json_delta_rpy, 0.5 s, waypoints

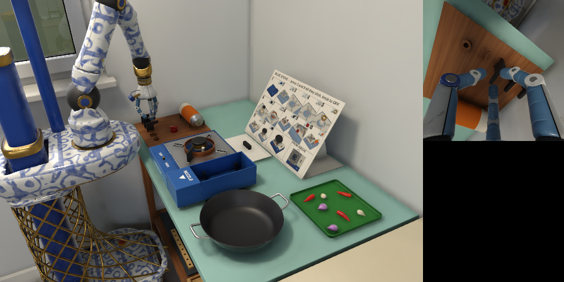R 314 190 95, 0 -2 -100, -8 100 -2, 27, tips 0 -22 147, 18 11 146, -19 11 146. Base. Camera 54 -1198 738, 32 81 -50, 92 -39 -5

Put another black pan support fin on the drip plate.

{"arm": {"position": {"x": -2.5, "y": 19.9, "z": -6.9}, "rotation": {"roll": 0.7, "pitch": 0.2, "yaw": -2.0}, "index": {"index_x": 0.0, "index_y": -0.1, "index_z": 0.1}, "middle": {"middle_x": 0.7, "middle_y": -0.2, "middle_z": 0.1}}, "base": {"forward": 0.1, "left": 0.0, "turn_left": 0.0}}
